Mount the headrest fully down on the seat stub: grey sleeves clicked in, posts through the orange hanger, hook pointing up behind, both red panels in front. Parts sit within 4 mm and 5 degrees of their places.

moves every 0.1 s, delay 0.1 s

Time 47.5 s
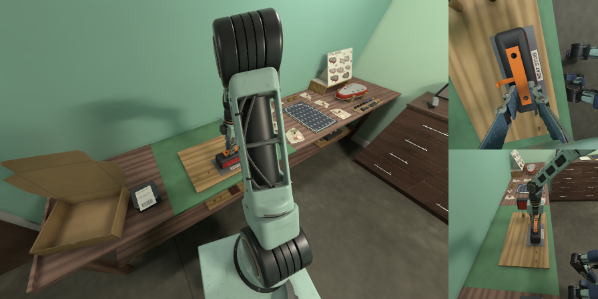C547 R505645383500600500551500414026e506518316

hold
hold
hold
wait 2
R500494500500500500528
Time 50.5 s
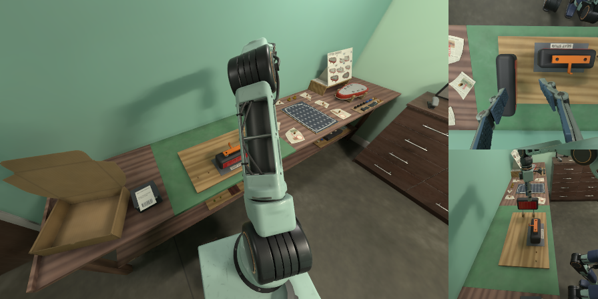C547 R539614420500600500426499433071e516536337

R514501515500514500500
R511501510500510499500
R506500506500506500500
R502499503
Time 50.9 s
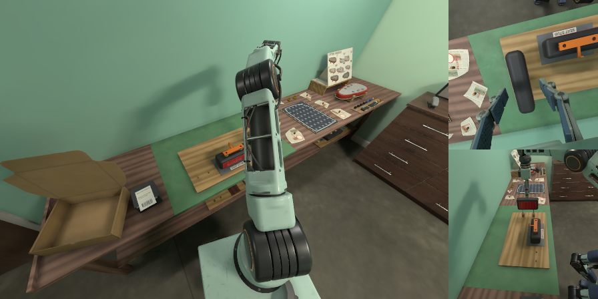C547 R545614426500600499415500448071e520543342

hold
hold
hold
hold
R500505501
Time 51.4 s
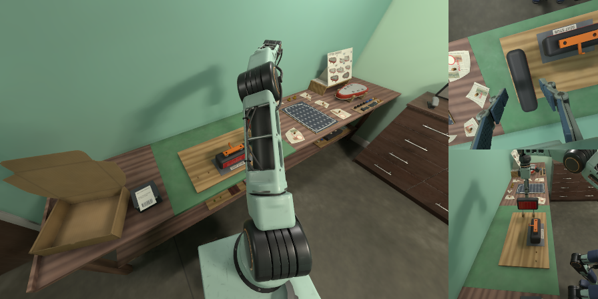C547 R545614426500600499414499449071e521543342

R500512501
R499523500
R499532500
R500536500
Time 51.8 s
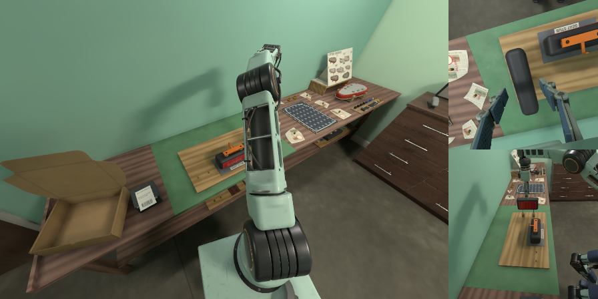C547 R545621426499600499414499449071e519545343

R500535500
R500525500
R500515500
R500507500
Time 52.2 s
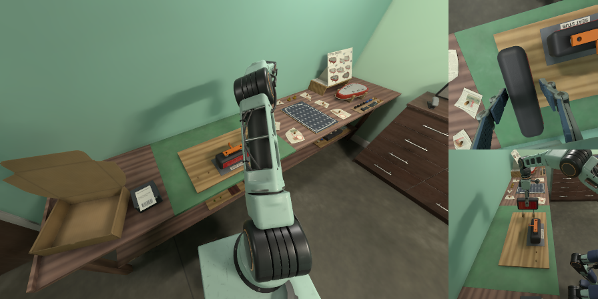C547 R545634426500600499414499449071e519548345

hold
hold
hold
hold
R500500500500500500461
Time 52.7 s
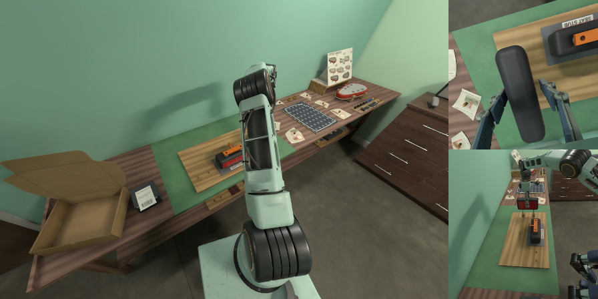C547 R545635426500600499414499449071e518548345

hold
hold
hold
hold
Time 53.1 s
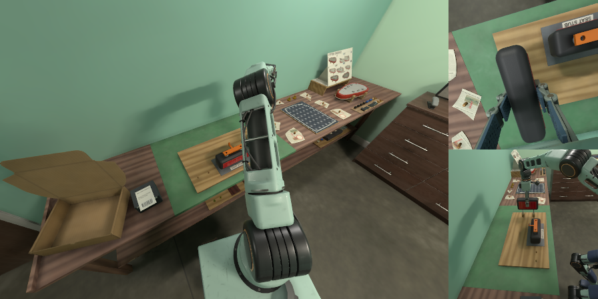C547 R545635426500600500414499449046e518548345

hold
hold
hold
R500496500
R500490500
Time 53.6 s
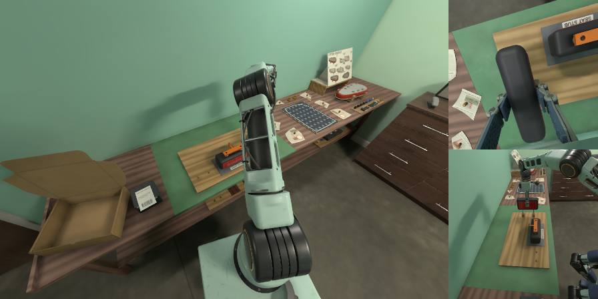C547 R545635426500600500414499449046e518548345

R500477500
R500463500
R498458497500497500500
R493463492500491500500
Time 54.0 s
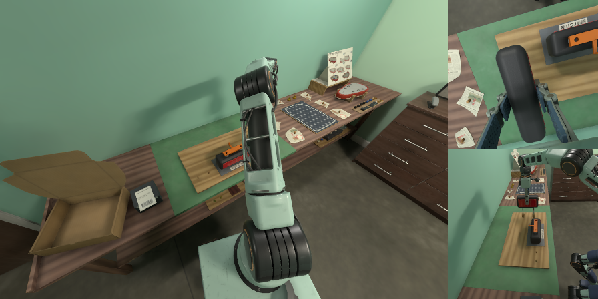C547 R545625426500600499414499448046e519544343

R489473488501486500500
R487482485500483500500
R486486483500481500500
R486488484500482500500
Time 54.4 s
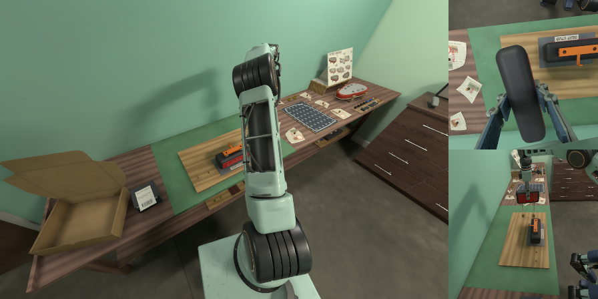C547 R540615421500600500428500431046e516534336

R486486483500481500500
R486486484499481500500
R486487484499481500500
R486488483500482500500
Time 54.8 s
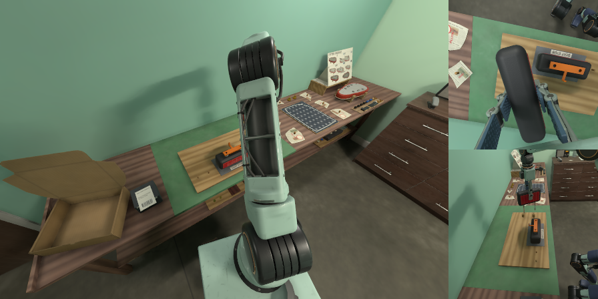C547 R534610414500600500451500413046e513527328

R486489483500482500500
R486490483499482500500
R486491484499482500500
R486492484500482500500
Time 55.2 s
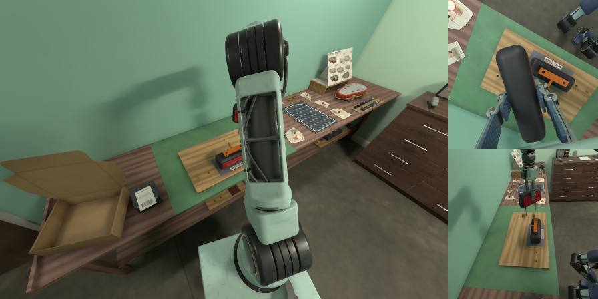C547 R528607406500600500477500403046e512520320

R485493483500481501500
R485494482500481501500
R486495483500482500500
R485496482499482500500
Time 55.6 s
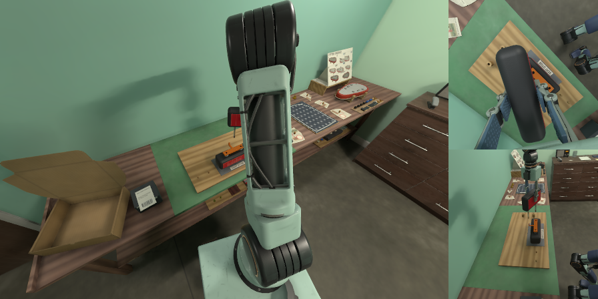C547 R522605399500600500506500400046e512514312

R485498482499482500500
R484499482500481500500
R485499482500482500500
R486499484500484500500
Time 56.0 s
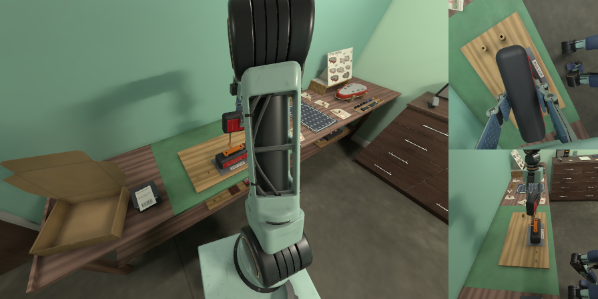C547 R515605391500600500534500406046e512510305

R489500487499487500500
R493500491499491500500
R497499496500496501500
hold
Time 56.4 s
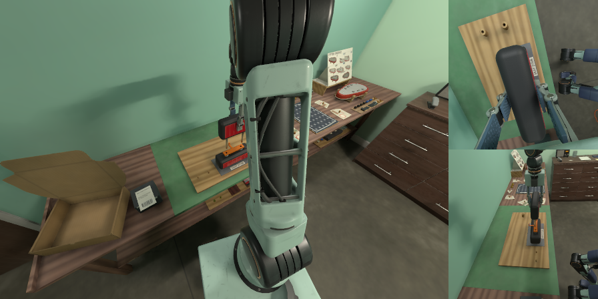C547 R511605386500600500550500413046e512509302

R500498499500500500500
hold
hold
R500497500
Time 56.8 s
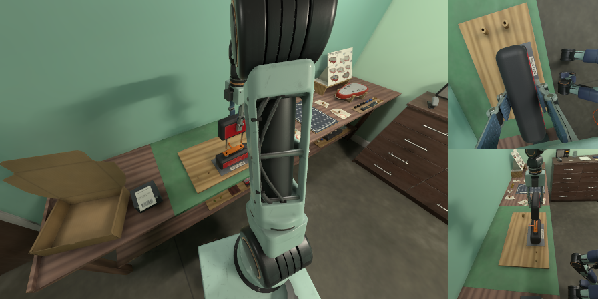C547 R511606386500600500550500414046e512509302

hold
hold
hold
R501503500
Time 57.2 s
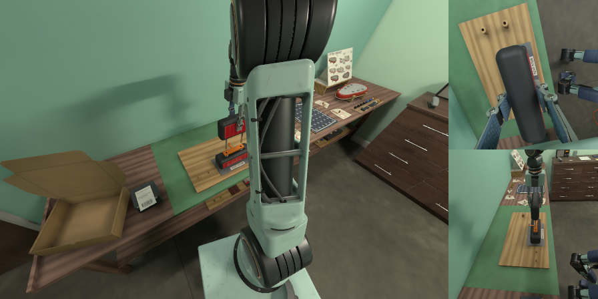C547 R510605386500600500550500414046e512509302

R501507500
R500511499
R500512499
R500512500
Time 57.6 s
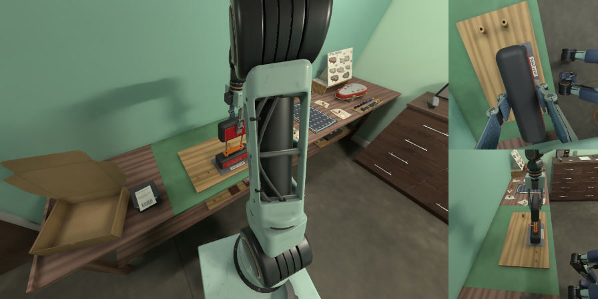C547 R511611386500600500550500414046e512510304

R500510500
R500508500
R500506499
R500503500
